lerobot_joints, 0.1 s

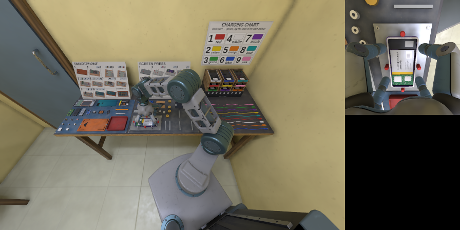R joints 65 -94 37 88 -1 55 -79, 514 68 58, 0 1 -100, -32 95 1, 98, tips 0 -59 157, 59 0 157, 0 59 158, -59 0 157. Torso joints 535. Base. Head -27 52. Camera 7 129 717, 55 -28 -79, -45 -89 0
{"j1.pos": 64.8, "j2.pos": -94.1, "j3.pos": 36.5, "j4.pos": 88.2, "j5.pos": -0.6, "j6.pos": 55.3, "j7.pos": -78.9, "grip.pos": 61, "thumb_x.pos": 0.0, "thumb_y.pos": -58.8, "thumb_z.pos": 157.3, "index_x.pos": 58.6, "index_y.pos": 0.0, "index_z.pos": 157.4, "middle_x.pos": 0.0, "middle_y.pos": 58.5, "middle_z.pos": 157.5, "ring_x.pos": -59.1, "ring_y.pos": 0.0, "ring_z.pos": 157.4, "t1.pos": 535.2, "forward.pos": 0.0, "left.pos": 0.0, "turn_left.pos": 0.0, "pan.pos": -26.5, "tilt.pos": 52.0}

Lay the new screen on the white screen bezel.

{"j1.pos": 64.1, "j2.pos": -93.4, "j3.pos": 34.6, "j4.pos": 87.7, "j5.pos": -0.6, "j6.pos": 57.8, "j7.pos": -78.9, "grip.pos": 62, "thumb_x.pos": 0.0, "thumb_y.pos": -58.9, "thumb_z.pos": 157.2, "index_x.pos": 59.2, "index_y.pos": 0.0, "index_z.pos": 157.4, "middle_x.pos": 0.0, "middle_y.pos": 58.4, "middle_z.pos": 157.5, "ring_x.pos": -59.7, "ring_y.pos": 0.0, "ring_z.pos": 157.4, "t1.pos": 535.1, "forward.pos": 0.1, "left.pos": 0.0, "turn_left.pos": 0.0, "pan.pos": -26.5, "tilt.pos": 52.0}
